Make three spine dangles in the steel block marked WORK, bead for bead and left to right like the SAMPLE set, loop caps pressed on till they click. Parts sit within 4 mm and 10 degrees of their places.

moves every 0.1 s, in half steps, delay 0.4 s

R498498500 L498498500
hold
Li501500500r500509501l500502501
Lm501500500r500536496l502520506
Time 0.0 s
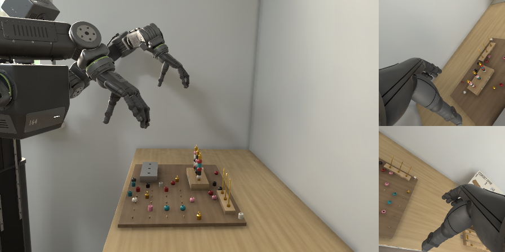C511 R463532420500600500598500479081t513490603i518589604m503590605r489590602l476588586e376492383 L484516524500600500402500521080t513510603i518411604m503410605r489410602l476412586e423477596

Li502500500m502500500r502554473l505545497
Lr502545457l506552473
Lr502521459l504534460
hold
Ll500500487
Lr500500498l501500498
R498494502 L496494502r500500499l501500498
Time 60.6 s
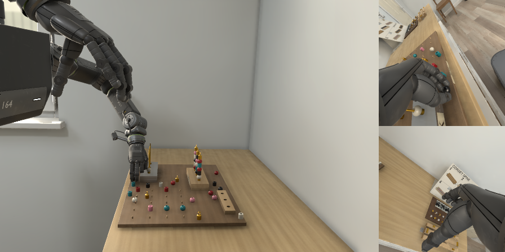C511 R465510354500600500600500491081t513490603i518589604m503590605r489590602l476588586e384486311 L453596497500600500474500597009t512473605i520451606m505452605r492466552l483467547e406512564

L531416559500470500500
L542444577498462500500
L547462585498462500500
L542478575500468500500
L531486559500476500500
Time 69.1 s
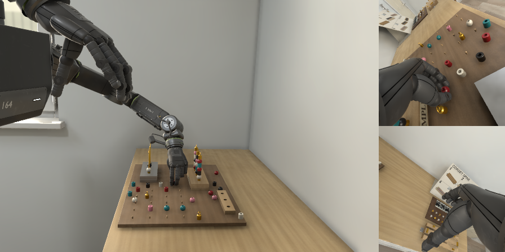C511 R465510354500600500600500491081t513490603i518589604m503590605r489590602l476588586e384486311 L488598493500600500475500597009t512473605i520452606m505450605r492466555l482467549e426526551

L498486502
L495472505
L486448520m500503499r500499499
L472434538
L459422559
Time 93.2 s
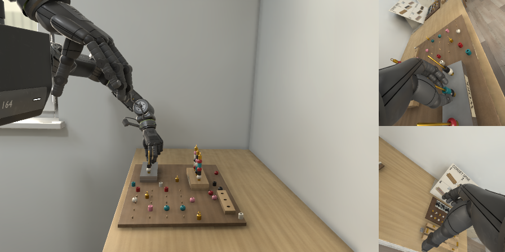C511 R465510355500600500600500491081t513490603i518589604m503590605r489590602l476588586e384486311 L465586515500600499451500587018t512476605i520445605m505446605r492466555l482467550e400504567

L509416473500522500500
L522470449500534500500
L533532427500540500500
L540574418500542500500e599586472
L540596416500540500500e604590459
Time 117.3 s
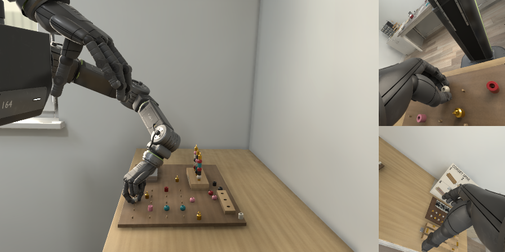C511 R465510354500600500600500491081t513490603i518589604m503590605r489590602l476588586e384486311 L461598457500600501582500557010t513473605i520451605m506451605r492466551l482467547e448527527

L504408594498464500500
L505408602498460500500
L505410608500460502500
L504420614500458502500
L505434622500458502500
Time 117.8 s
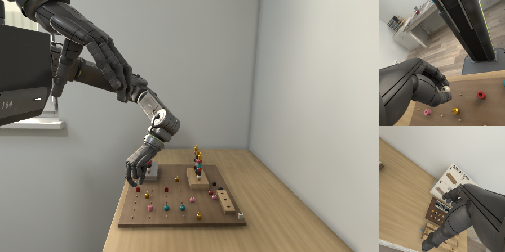C511 R465510354500600500600500491081t513490603i518589604m503590605r489590602l476588586e384486311 L462586465500600501575499566010t513473605i520451605m506451605r492466551l482467547e444521536

L504454629500458502500
L504472634500458502500
L506488632500460500500
L505498624500464500500
L504502600502472500500
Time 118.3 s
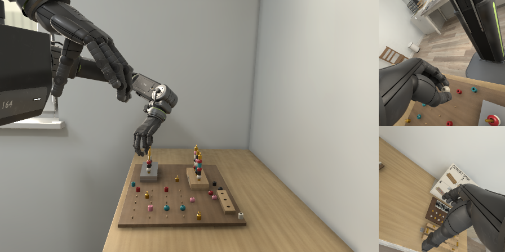C511 R465510354500600500600500491081t513490603i518589604m503590605r489590602l476588586e384486311 L463570485500600500556500583010t513473605i520451605m506451605r492466551l482467547e428510555

L501504574502480500500
L501502542502488500500
Lt501494498i500501500l500499499
hold
L498498500
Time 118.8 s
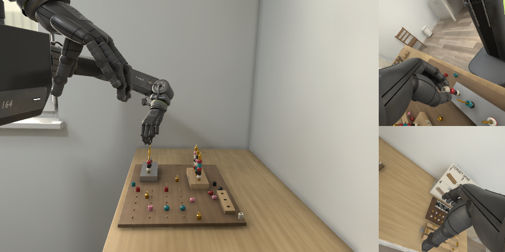C511 R465509355500600500600500491081t513490603i518589604m503590605r489590602l476588586e384486311 L464567511500600500531500595010t513473605i520451605m506451605r492466551l482467547e410505564

hold
hold
Lt499495499i500503499
hold
L498498496
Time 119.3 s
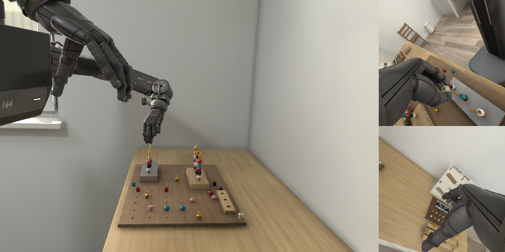C511 R465510354500600500600500491081t513490603i518589604m503590605r489590602l476588586e384486311 L464567517500600500526500597009t514473604i520450606m506451605r492466551l482466546e408504565

hold
hold
hold
L498500500
hold
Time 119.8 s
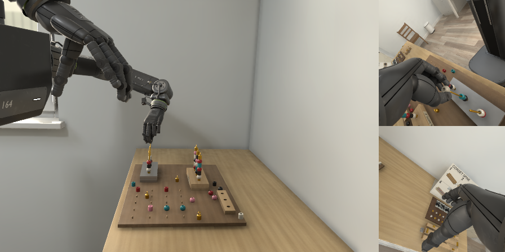C511 R465510355500600500600500491081t513490603i518589604m503590605r489590602l476588586e384486311 L464567516500600500526500597009t513473605i521451605m506451605r492466551l482466546e408504565

hold
L498510500
L498520498
L498528498
L498534500
L498546500
L498560500
L498562498
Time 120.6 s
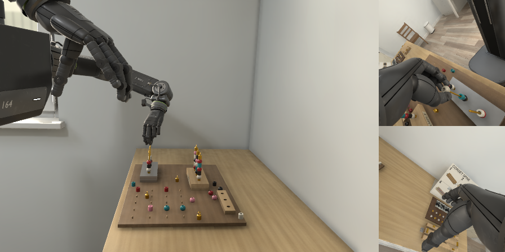C511 R465510355500600500600500491081t513490603i518589604m503590605r489590602l476588586e384486311 L464569516500600500526500597009t513473605i521451605m506451605r492466551l482466546e408504565

L498554498t500496499i499501500
L498534498t500499500i500501500m500501500
Lt500501500i500499500m500499500
L498504500t500501500i500499500m500498500
Lt500502500i500498500m500498500
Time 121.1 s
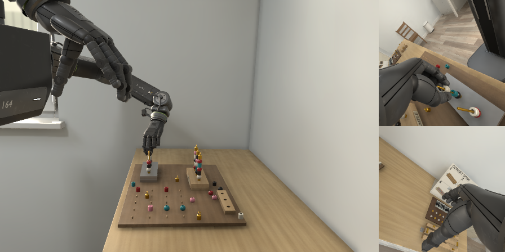C511 R465510355500600500600500491081t513490603i518589604m503590605r489590602l476588586e384486311 L464580516499600500526500597009t513473605i521451605m506451605r492466551l482466546e411507564

Lt500502500i500497500m500497500
Lt500505500i500494500m500494500r500500501l500500501
Lt500502500i500495500r500500502
Lm500497500
Ll500500501
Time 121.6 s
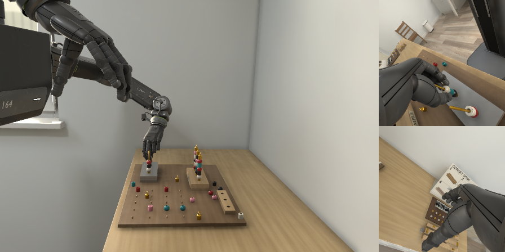C511 R465510355500600500600500491081t513490603i518589604m503590605r489590602l476588586e384486311 L464583516500600500526500597013t513475605i521449606m506449606r492466551l482466546e412508563

Li499500500r499500502l500500501
Ll500500501
Ll500500501
Lr500500501l500500501
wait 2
L498486500
L498472500l500501501
L498446500
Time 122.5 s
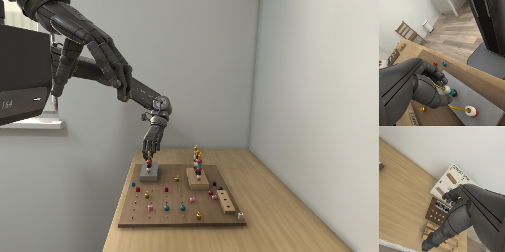C511 R465510355500600500600500491081t513490603i518589604m503590605r489590602l476588586e384486311 L464583516500600500526500597021t513477605i520444606m506444606r491466554l482466548e412508563

L498424498
L498400498l501500501
L498388500
L498388500
L498396500
L498418500
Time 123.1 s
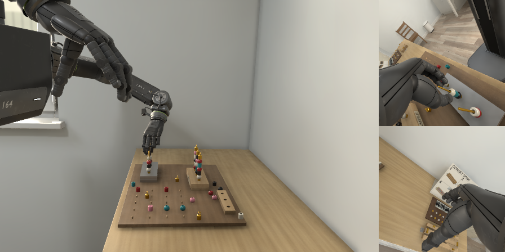C511 R465510355500600500600500491081t513490603i518589604m503590605r489590602l476588586e384486311 L464576516500600500526500597021t513477605i520444606m506444606r491466555l482467549e410506564

L498440500
L498464500
hold
hold
hold
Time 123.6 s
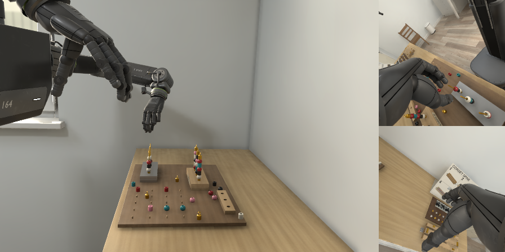C511 R465510354500600500600500491081t513490603i518589604m503590605r489590602l476588586e384486311 L464555516500600501526499597021t513477605i520444606m506444606r491466555l482467550e406502566

hold
L498500498500502500500
L502504498500506496500
L510510497503516490500
Re500500500 L522516495504530479500e523500493
L534524494506546469500e535500490
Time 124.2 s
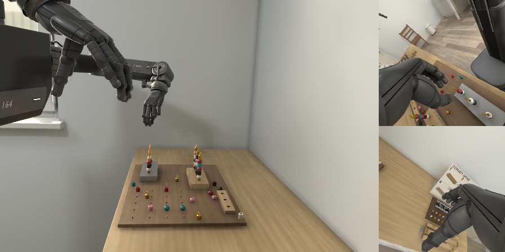C511 R465510355500600500600500491081t513490603i518589604m503590605r489590602l476588586e384486311 L464551516500600500526500597021t513477605i520444606m506444606r491466555l482467550e406501566

L547528490509560459500e544500484
L557532487512576452500e556504479
L568534482515592446500e561506474
L577534474519608441500e567504470
L585532467523622439500e574498463
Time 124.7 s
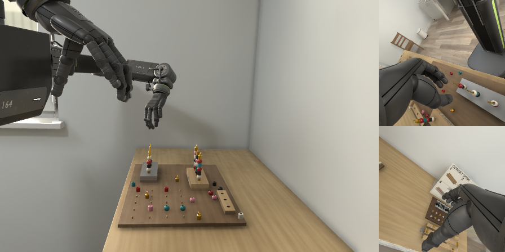C511 R465510355500600500600500491081t513490603i518589604m503590605r489590602l476588586e384486311 L468553515509600501539495592021t513477605i520444606m506444606r491466555l482467550e409501565

L592526458527636438500e579490456
L595518452531648440500e580486450
L596510444537658443500e583484441
L593504438544666448500e579482438
L589498435553668455500e576478432
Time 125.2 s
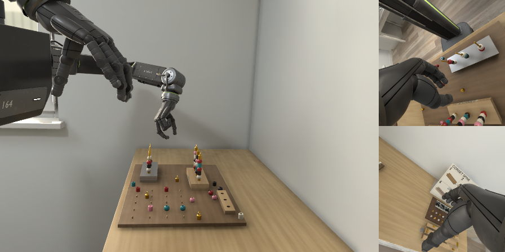C511 R465510355500600500600500491081t513490603i518589604m503590605r489590602l476588586e384486311 L483560511544590493580465549021t513477605i520444606m506444606r491466555l482467550e421502560

L583490435560670462500e572472429
L577484436567666470500e566470427
L571478441574660477500e561468424
L566474444578650482500e555464423
L558470450581638486500e547464426
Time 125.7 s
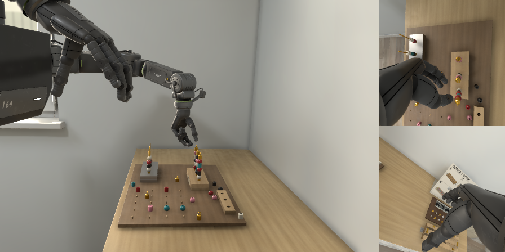C511 R465510354500600500600500491081t513490603i518589604m503590605r489590602l476588586e384486311 L505562498545578455548437439021t513477605i520444606m506444606r491466555l482467550e438499548

L553466457581626490500e540470431
L548464464580610492500
L541464471574594495500
L535466476566576496500
L528470480554560495500
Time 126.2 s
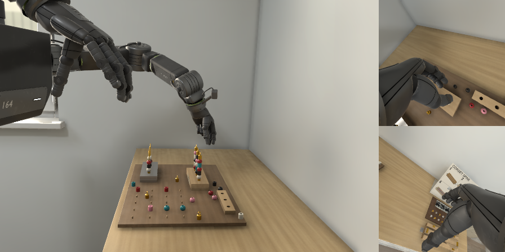C511 R465510354500600500600500491081t513490603i518589604m503590605r489590602l476588586e384486311 L518559487510595471451480415021t513477605i520444606m506444606r491466555l482467550e450492533

L520476485542542497500
L511484493526526497500
L504490498514514498500
hold
L498498502
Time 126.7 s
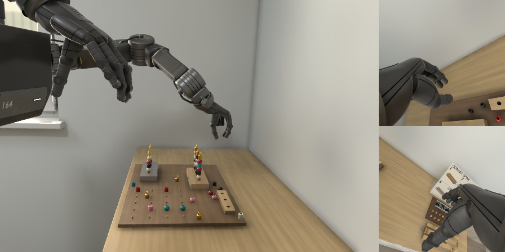C511 R465510354500600500600500491081t513490603i518589604m503590605r489590602l476588586e384486311 L526552482508599514411513457021t513477605i520444606m506444606r491466555l482467550e455486522

hold
hold
hold
hold
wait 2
L496516502t500502500i500498500m500498500
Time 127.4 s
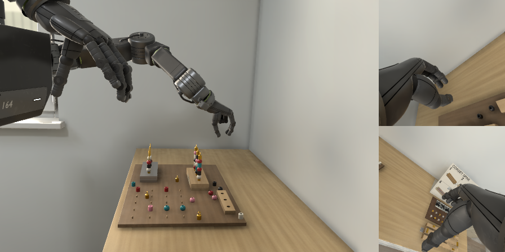C511 R465510354500600500600500491081t513490603i518589604m503590605r489590602l476588586e384486311 L528551482510597522407517467021t513477605i520444606m506444606r491466555l482467550e456485520

L496536502
L496570500
L496598499
L496624499
L496636499
L494636499
L494628497
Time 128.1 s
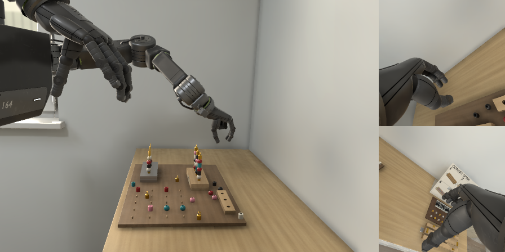C511 R465510354500600500600500491081t513490603i518589604m503590605r489590602l476588586e384486311 L528556482510597522407517467024t513479605i520442606m506442606r491466555l482467550e456487519

L496604500
L497578504
L499544504
hold
hold
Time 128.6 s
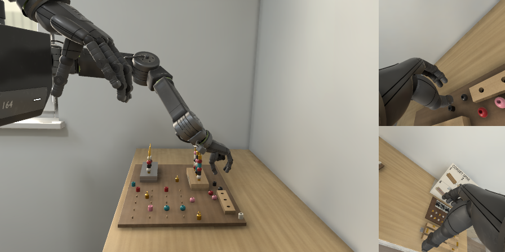C511 R465510354500600500600500491081t513490603i518589604m503590605r489590602l476588586e384486311 L527584481510597522407517466025t513479605i520442606m506442606r491466555l482467550e459502513

hold
hold
L499510504
L501520506
L501528508
L501528510
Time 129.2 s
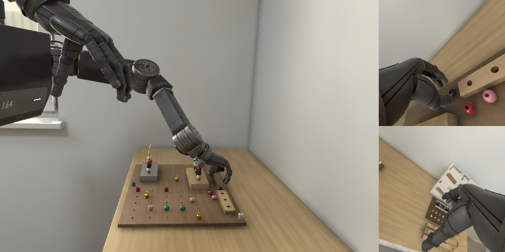C511 R465510354500600500600500491081t513490603i518589604m503590605r489590602l476588586e384486311 L527592481510597522407517467025t513479605i520442606m506442606r491466555l482467550e459509511

L501520508
hold
hold
L498502502t500496500i500504500m500504500
Lt500494500i500506500m500506500
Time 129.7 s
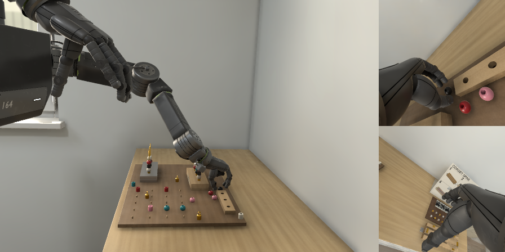C511 R465510354500600500600500491081t513490603i518589604m503590605r489590602l476588586e384486311 L528597482510597522407517467025t513479605i520442606m506442606r491466555l482467550e459512510

Lt500494500i500506500m500506500
Lt500494500i500507500m500506500
Lt501494500i500507500m500506500
Lt501494500i500507500m500506500
Lt501498499i500503499m500502499
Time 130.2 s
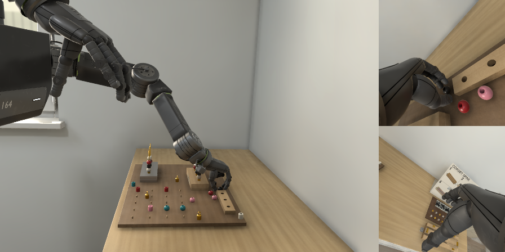C511 R465510354500600500600500491081t513490603i518589604m503590605r489590602l476588586e384486311 L528597482510597522407517467020t512477605i520445606m506445606r491466555l482467550e459513509

Lt501494498i499504498m499503498l500500499
Li499503498r500500498l500500498
hold
Lm500502499r500500498l500500498
Lr500500498l500500498
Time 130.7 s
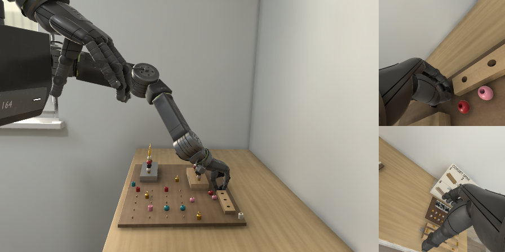C511 R465510354500600500600500491081t513490603i518589604m503590605r489590602l476588586e384486311 L528597482510597522407517467009t512473605i520452606m506451606r491466555l482467550e459513509

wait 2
L498484502
L498464502
L498428502500504500500
L498398502500508500500
L496374502500512500500
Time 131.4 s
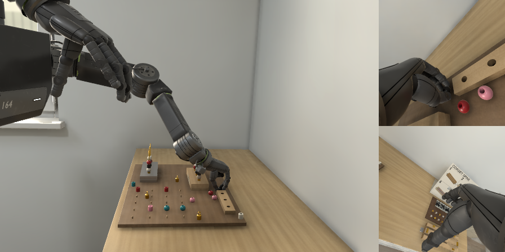C511 R465510354500600500600500491081t513490603i518589604m503590605r489590602l476588586e384486311 L528597482510597522407517467008t512472605i520452606m505452605r492466552l482467547e459513509

L491364505500516500500
L474370517500524500500
L454384534500530500500
L428416553500536502500
L406448568498542502500e413472632
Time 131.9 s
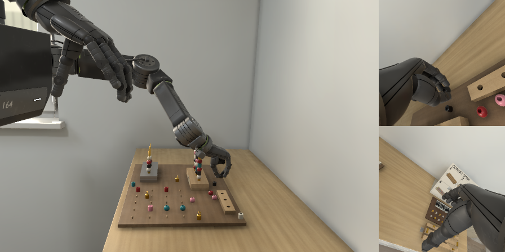C511 R465510354500600500600500491081t513490603i518589604m503590605r489590602l476588586e384486311 L528583483511597522406518470008t512472605i520452606m505452605r492466552l482467547e459503515

L391474578498546502500e391504642
L382490585498548502500e365536648
L378496588500546502500e346552638
L378500588500546500500
L378502588500546500500
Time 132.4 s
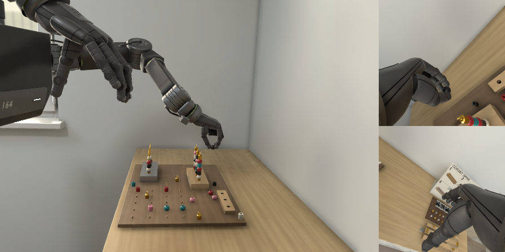C511 R465510354500600500600500491081t513490603i518589604m503590605r489590602l476588586e384486311 L519562489516597519402518490008t512472605i520452606m505452605r492466552l482467547e449489535

L378506586500546500500
L378510586500544500500
L379518583498542500500e308536532
L385524581498538500500e328514513
Re500498500 L392526576498534500500e361476501
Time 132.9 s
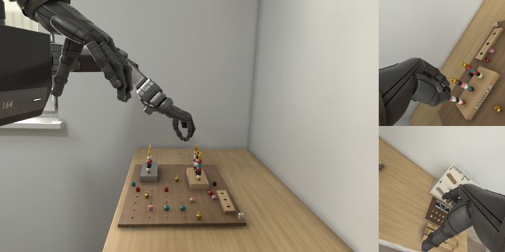C511 R465510355500600500600500491081t513490603i518589604m503590605r489590602l476588586e384486311 L495561506521597513404517522008t512472605i520452606m505452605r492466552l482467547e418497561

Re500500500 L413522565500526500500e413436497
L438516550502518500500e465412494
L465508528502512500500e498424496
L483504512
hold
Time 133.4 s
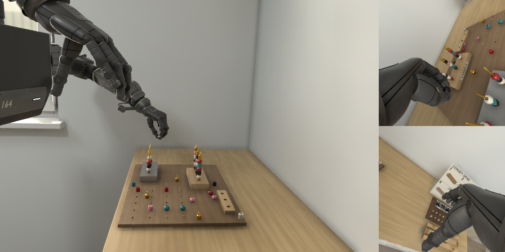C511 R465509355500600500600500491081t513490603i518589604m503590605r489590602l476588586e384486311 L471565522523597506415518549008t512472605i520452606m505452605r492466552l482467547e381502568

hold
Lt500494498m500501500r500499499
hold
L498504498
L498514496
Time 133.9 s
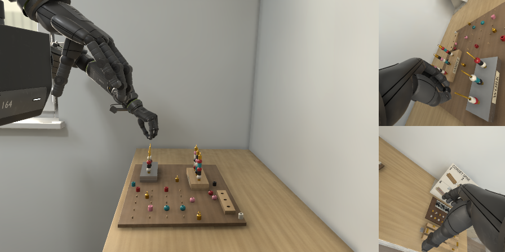C511 R465510354500600500600500491081t513490603i518589604m503590605r489590602l476588586e384486311 L463567529524597504419517556008t512472605i520452606m505452605r492466552l482467547e376490568

L495524495
L496530497
L496540499
L498554500
L498562500
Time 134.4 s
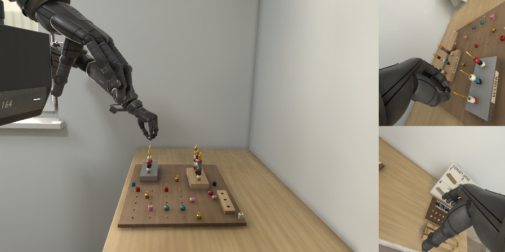C511 R465510354500600500600500491081t513490603i518589604m503590605r489590602l476588586e384486311 L463567529524597504419517556008t511472604i520451606m505451606r492465551l482467547e377491568

L498560498
L498544498t500497499i500502499
Lt501500500i500501500m500501500
Lt500501500i500499500m500499500
L498502500t500501500i500498500m500498500
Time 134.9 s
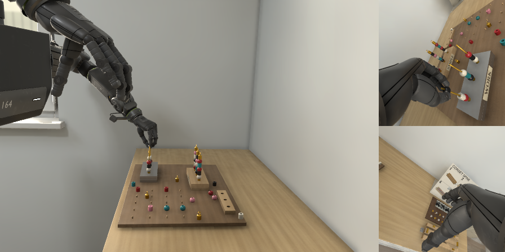C511 R465510354500600500600500491081t513490603i518589604m503590605r489590602l476588586e384486311 L463575528524597504419517556008t511472604i520451606m505451606r492465551l482467547e379497568

Lt500502500i500497500m500497500
L498500500t500503500i500497500m500496500
Lt500504500i500494500m500494500r500500501l500500501
Lt501503500r500500502
Ll501501502
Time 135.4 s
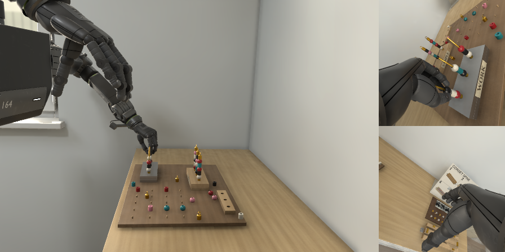C511 R465510355500600500600500491081t513490603i518589604m503590605r489590602l476588586e384486311 L463582528524597504419517556011t511474605i520450606m505450606r492465551l482467547e381500568

Lm500499499r500500502l501501502
Ll500500501
Lr500500502l500500501
Ll500500501
hold
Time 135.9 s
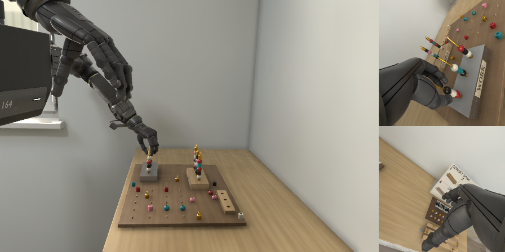C511 R465510355500600500600500491081t513490603i518589604m503590605r489590602l476588586e384486311 L463582528524597504419517556021t512478604i520444606m505444605r492465553l482468549e381500568

Lr500501501
hold
L498496500
L498486500
L498472500
L498448500
L498426500e489442495
L498402500e487414494
L498390498500500500500e492390487
L498388498e503376475
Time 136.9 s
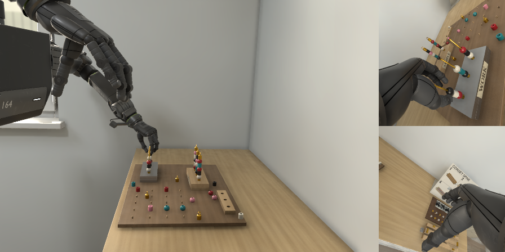C511 R465510355500600500600500491081t513490603i518589604m503590605r489590602l476588586e384486311 L463580528524597504419517556021t512478604i520444606m505443605r492466555l482468550e380499568

L500398498e512370466
L501418496e518386464
L501440496e518410468
L500466496
hold
